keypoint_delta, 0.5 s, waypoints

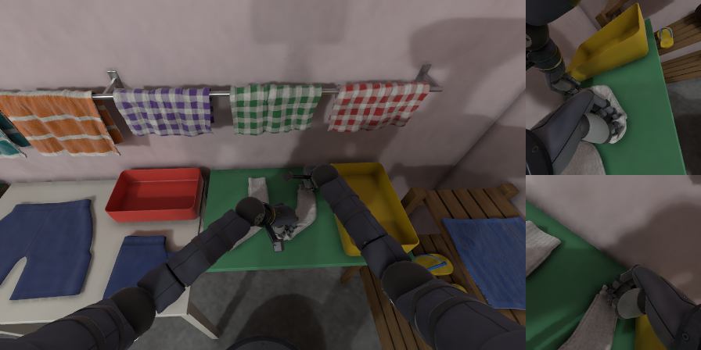R 160 699 525, 0 100 1, 4 -1 100, 0, tips 16 46 120, 23 58 125, 4 54 123, -12 55 122, -28 57 109. L 68 700 349, 1 100 0, -86 1 -52, 0, tips 16 -44 121, 21 -57 124, 4 -54 123, -12 -55 122, -28 -56 109. Base. Head 0 50. Camera 1534, 0 77 64, 100 0 0

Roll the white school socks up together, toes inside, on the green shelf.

R500504500501500497501500497t503524487i497481492m501493498r500497500l500497500 L501503501498500499498500499t504473486i499518493m501506498r500502500l500502500 B500500500 E501500
